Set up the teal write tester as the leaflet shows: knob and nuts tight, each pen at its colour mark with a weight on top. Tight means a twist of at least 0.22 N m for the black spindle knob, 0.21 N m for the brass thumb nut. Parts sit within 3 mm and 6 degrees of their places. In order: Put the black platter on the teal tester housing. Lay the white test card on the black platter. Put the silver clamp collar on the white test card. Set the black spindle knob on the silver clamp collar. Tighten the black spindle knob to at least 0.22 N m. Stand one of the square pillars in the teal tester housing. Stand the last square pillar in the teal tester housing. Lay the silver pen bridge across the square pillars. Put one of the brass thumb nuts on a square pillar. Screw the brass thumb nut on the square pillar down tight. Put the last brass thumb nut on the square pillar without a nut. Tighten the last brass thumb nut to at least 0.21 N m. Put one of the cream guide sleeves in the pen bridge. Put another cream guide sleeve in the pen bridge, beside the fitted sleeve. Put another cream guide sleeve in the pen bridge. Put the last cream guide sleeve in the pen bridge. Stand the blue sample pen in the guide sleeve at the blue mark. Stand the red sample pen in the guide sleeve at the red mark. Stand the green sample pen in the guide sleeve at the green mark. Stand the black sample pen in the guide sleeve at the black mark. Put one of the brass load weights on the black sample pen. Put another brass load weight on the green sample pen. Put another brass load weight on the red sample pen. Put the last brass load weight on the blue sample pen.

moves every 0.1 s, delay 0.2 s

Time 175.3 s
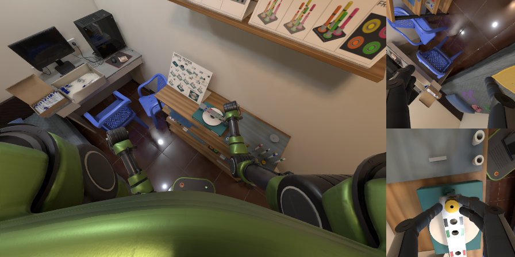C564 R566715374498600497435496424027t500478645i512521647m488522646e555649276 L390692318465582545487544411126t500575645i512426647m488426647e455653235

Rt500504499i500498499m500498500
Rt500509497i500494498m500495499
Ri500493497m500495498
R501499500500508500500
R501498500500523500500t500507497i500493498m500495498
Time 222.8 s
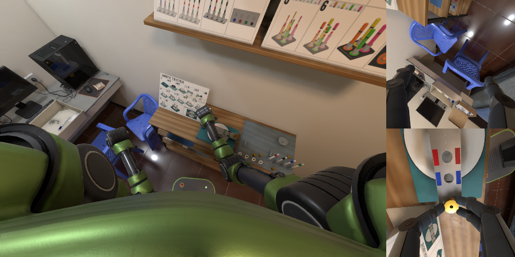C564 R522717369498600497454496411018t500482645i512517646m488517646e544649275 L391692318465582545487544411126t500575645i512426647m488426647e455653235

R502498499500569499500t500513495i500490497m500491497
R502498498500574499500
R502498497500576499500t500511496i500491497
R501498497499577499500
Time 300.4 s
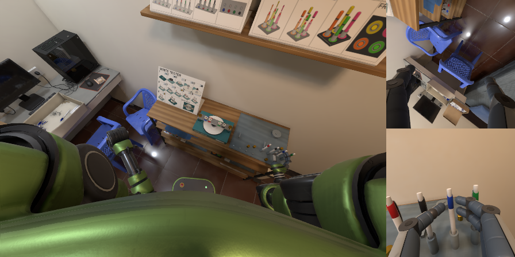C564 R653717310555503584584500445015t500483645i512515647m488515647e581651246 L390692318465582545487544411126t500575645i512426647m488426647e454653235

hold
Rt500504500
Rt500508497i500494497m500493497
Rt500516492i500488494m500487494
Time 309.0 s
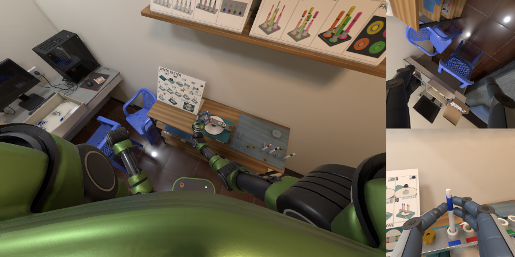C564 R525705381555497584584500445005t500488644i512510646m488510646e542651267 L391692318465582545487544411126t500575645i512426647m488426647e455653235

Rt500504499i500497499m500497499
R500501499500501500500t500499500i500501500m500501500
Rt500498500i500502500m500502500
Rt500497500i500503500m500503500
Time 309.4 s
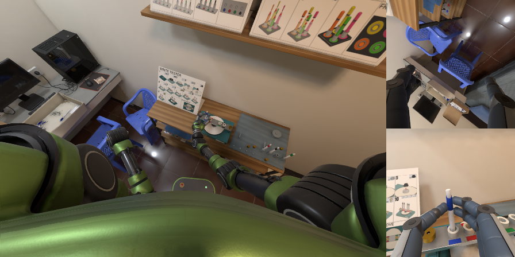C564 R525706381555497584584500445007t500487645i512511646m488511647e541650268 L391692318465582545487544411126t500575645i512426647m488426647e455653235

Rt500496500i500504500m500504500
Rt500495500i500506500m500506500
hold
Ri500504500
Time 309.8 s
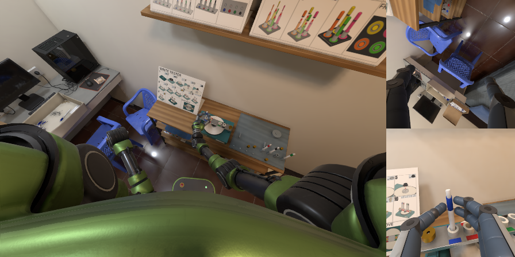C564 R525706381555497583583500445016t500482645i512515646m488515647e541650268 L391692318465582545487544411126t500575645i512426647m488426647e455653235

hold
hold
Rt500500501
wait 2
R494500489
R489500478500500501500t500499500i500501500m500501500
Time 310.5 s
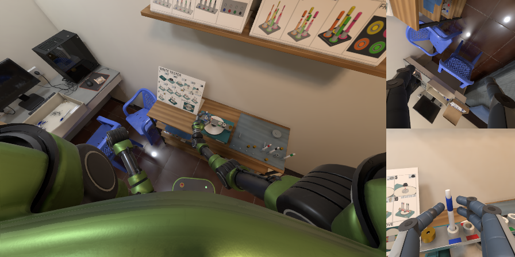C564 R525706381555497583583500445022t500480646i512519646m488519647e541650268 L391692318465582545487544411126t500575645i512426647m488426647e455653235

R488501466500505504500
R494502460501512509500
R509504459501524515500m500501500
R524505462501534520500
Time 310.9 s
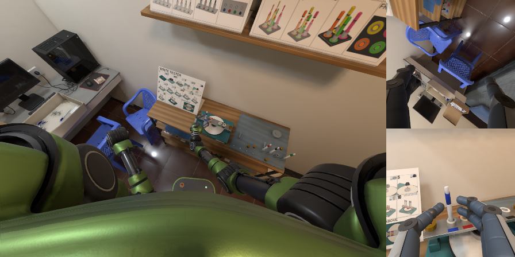C564 R522707370562500579579505438023t500479646i512520646m488519647e541652263 L391692318465582545487544411126t500575645i512426647m488426647e455653235

R534506466500542524500
R539506469500546525500
R540506471500548526500
R541505473500550526500
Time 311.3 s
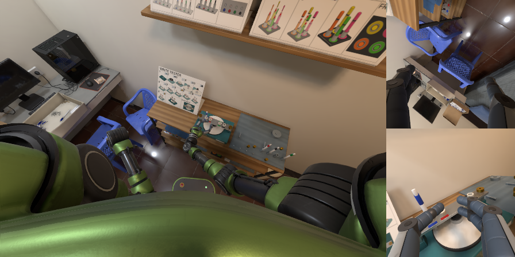C564 R533709358588520544539522411024t500479646i512520646m488520647e537651264 L391692318465582545487544411126t500575645i512426647m488426647e455653235

R540506475500550526500
R540506478501550526500
R539507480502550525500
R538508481502550525500
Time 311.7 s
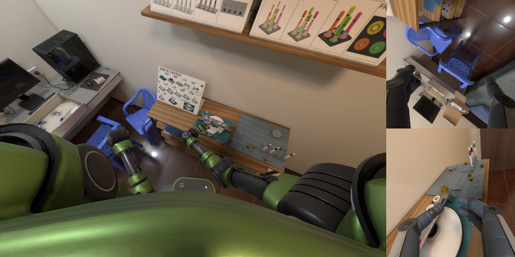C564 R545712350590544499486525404024t500479646i512520646m488520647e535648272 L391692318465582545487544411126t500575645i512426647m488426647e455653235

R537509483503550524500
R537509484504550524500
R537510484504550524500
R536510485505550524500
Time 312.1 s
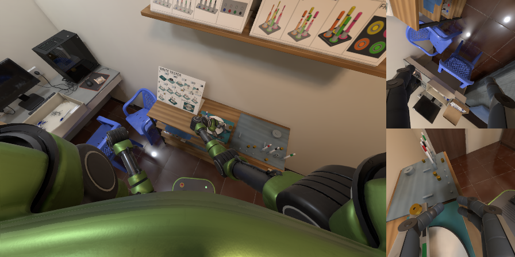C564 R558716342554569453426514435024t500479646i512520646m488520647e540645281 L391692318465582545487544411126t500575645i512426647m488426647e455653235

R535512485505550524500
R534512485506549524500
R533512485506549524500
R533512485507548524500
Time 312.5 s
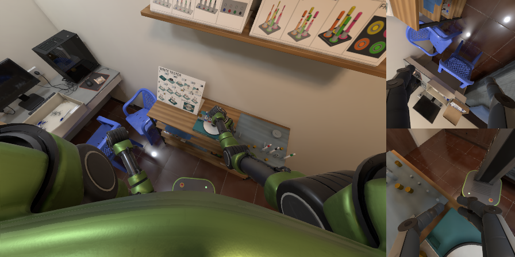C564 R568721337501581441401491487024t500479646i512520646m488520647e552644286 L391692318465582545487544411126t500575645i512426647m488426647e455653235

R532512486507549523500
R531512486508549523500
R530511485507549523500
R529509485507549522500
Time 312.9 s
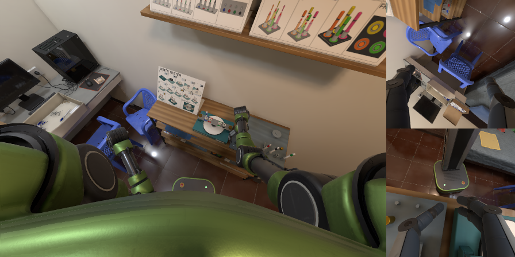C564 R577725333449578463415464539024t500479646i512520646m488520647e566645283 L390692318465582545487544411126t500575645i512426647m488426647e455653235

R528506485506548521500
R526504485506547520500
R523503486505543518500
R521502487504539517500
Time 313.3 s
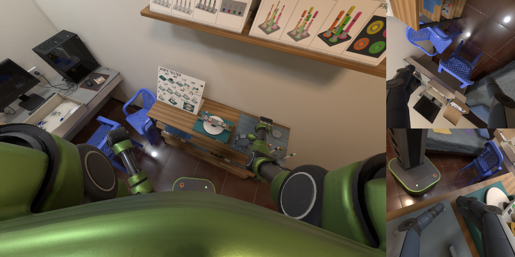C564 R584727330424565499453445569024t500479646i512520646m488520647e576647275 L390692318465582545487544411126t500575645i512426647m488426647e455653235

R518501489502535515500
R516500489502532514500
R516498490502530513500
R515498489502529513500
